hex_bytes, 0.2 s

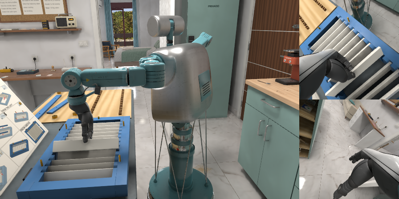R 187 545 1702, 7 100 -4, -84 8 54, 96, tips 15 -12 123, 21 106 124, 4 106 125. L -238 384 677, 8 79 -61, 1 -62 -79, 3, tips 15 -39 124, 21 -57 125, 4 -56 125. Base. Camera 1340, -1 33 94, 100 2 0

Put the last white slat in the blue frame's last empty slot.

8008008008008008000008008008008008008008008008008017F182F80280A7F5FFF800800800800800800800800800800800800
